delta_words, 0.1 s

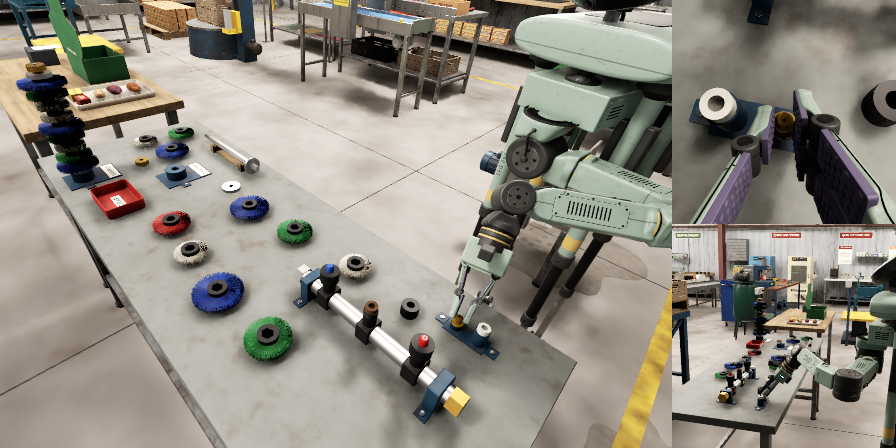R 279 570 464, -35 77 -53, -83 0 56, 14. Base. Camera 617, 3 61 79, 100 -5 0

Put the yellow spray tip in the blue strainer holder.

R down 5 close 4
